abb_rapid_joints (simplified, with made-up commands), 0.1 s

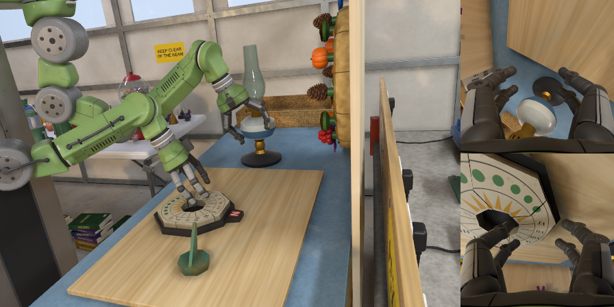R joints -58 4 49 54 139 101 81, 418 262 51, 35 25 -91, -57 82 0, 76, tips 18 -45 147, 18 47 147, -18 40 146, -18 -40 147. L joints 36 -17 67 77 135 127 130, 467 480 147, 34 25 -90, -78 -46 -42, 67, tips 18 42 147, 18 -42 146, -18 -42 146, -18 42 147. Torso joints 738. Base. Camera 999 -379 446, -55 76 -34, 83 55 -12
T_ROB_R: MoveAbsJ [-57.8,3.6,49.2,54.5,139.5,100.9,80.8], v10, fine, tool0;
T_ROB_R: g_MoveTo 76.1;
T_ROB_R: Set_thumb [18.4,-44.8,146.7];
T_ROB_R: Set_index [18.4,47.3,146.7];
T_ROB_R: Set_middle [-18.4,40.0,146.4];
T_ROB_R: Set_ring [-18.4,-39.9,146.8];
T_ROB_L: MoveAbsJ [35.9,-16.9,66.9,76.7,134.9,126.5,130.2], v10, fine, tool0;
T_ROB_L: g_MoveTo 67.5;
T_ROB_L: Set_thumb [18.4,41.7,146.5];
T_ROB_L: Set_index [18.4,-41.8,146.3];
T_ROB_L: Set_middle [-18.4,-42.3,146.4];
T_ROB_L: Set_ring [-18.4,42.1,146.5];
Set_torso [738.1];
Set_base [0.0,0.0,0.0];

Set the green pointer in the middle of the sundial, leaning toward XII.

T_ROB_R: MoveAbsJ [-57.6,3.4,50.2,54.7,138.9,102.3,79.8], v40, fine, tool0;
T_ROB_R: g_MoveTo 56.0;
T_ROB_R: Set_thumb [18.4,-32.8,146.7];
T_ROB_R: Set_index [18.4,35.3,146.7];
T_ROB_R: Set_middle [-18.4,28.4,146.3];
T_ROB_R: Set_ring [-18.4,-28.2,146.6];
T_ROB_L: Set_thumb [18.4,41.5,146.5];
T_ROB_L: Set_index [18.4,-42.1,146.3];
T_ROB_L: Set_middle [-18.4,-43.1,146.4];
T_ROB_L: Set_ring [-18.4,42.7,146.5];
Set_base [0.0,-0.1,0.0];
